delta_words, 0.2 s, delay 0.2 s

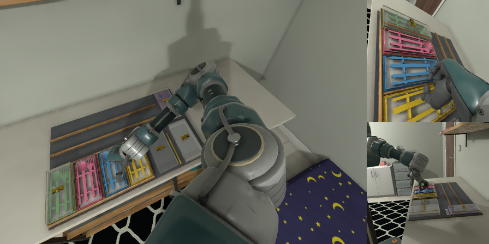R -268 651 228, -2 100 1, -98 -2 22, 4, tips 17 33 107, 18 62 108, 6 43 74, -10 40 66, -22 39 59. Base. Head -56 55. Camera 714, 0 82 57, 100 0 0

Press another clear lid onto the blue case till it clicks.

R right 55 up 2 away 32 cw 18 tipright 1 open 1t500499500i499500500m500500500r500500500l500500500 B500500500 E501500
